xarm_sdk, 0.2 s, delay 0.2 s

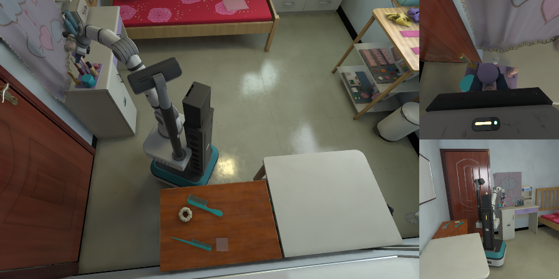R 710 -95 202, 50 35 -79, 58 -81 0, 26. Base. Camera -419 558 1194, 15 -42 -90, -92 -38 2
arm.set_servo_cartesian([710.3, -95.2, 201.9, 179.6, -37.5, 35.6])
arm.set_gripper_position(197)
base.move(0.0, 0.0, 0.0)

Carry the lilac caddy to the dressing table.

arm.set_servo_cartesian([754.5, -175.4, 191.0, 179.3, -37.7, 40.7])
arm.set_gripper_position(131)
base.move(-0.3, 0.0, 0.0)
